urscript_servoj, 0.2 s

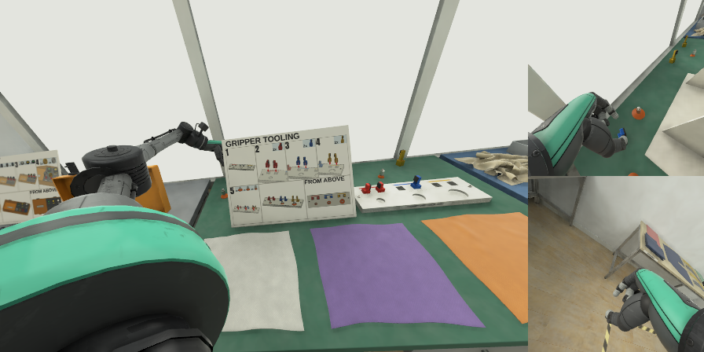R joints 73 147 -76 123 86 -45 37, 221 -626 977, 0 -1 -100, 66 -75 0, 17, tips 15 25 124, 15 69 126, 6 43 74, -10 41 66, -22 39 60. L joints -49 95 48 42 141 -65 -30, 447 695 940, 13 -43 -89, -96 -29 1, 23, tips 15 -20 124, 15 -74 126, 6 -44 75, -10 -40 66, -22 -39 59. Torso joints 211. Base. Head 49 26. Camera 135 69 1281, 51 68 -53, 74 -66 -12
servoj([1.2683, 2.5654, -1.3225, 2.1500, 1.5037, -0.7872, 0.6459]) # right
rq_move(211) # right
set_thumb([0.015, 0.025, 0.124]) # right
set_index([0.015, 0.069, 0.126]) # right
set_middle([0.006, 0.043, 0.074]) # right
set_ring([-0.010, 0.041, 0.066]) # right
set_little([-0.022, 0.039, 0.060]) # right
servoj([-0.8514, 1.6530, 0.8312, 0.7299, 2.4622, -1.1336, -0.5255]) # left
rq_move(193) # left
set_thumb([0.015, -0.020, 0.124]) # left
set_index([0.015, -0.074, 0.126]) # left
set_middle([0.006, -0.044, 0.075]) # left
set_ring([-0.010, -0.040, 0.066]) # left
set_little([-0.022, -0.039, 0.059]) # left
set_torso([0.211])
set_base([0.000, 0.000, 0.0000])
set_head([0.8485, 0.4517])

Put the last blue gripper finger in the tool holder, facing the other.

rq_move(210) # right
set_little([-0.021, 0.039, 0.060]) # right
servoj([-0.9569, 1.6930, 0.7956, 0.6946, 2.6124, -1.0841, -0.5961]) # left
rq_move(194) # left
set_thumb([0.014, -0.020, 0.124]) # left
set_ring([-0.010, -0.040, 0.065]) # left
set_little([-0.021, -0.039, 0.059]) # left
set_base([0.000, 0.000, -0.0004])
set_head([0.8459, 0.4518])
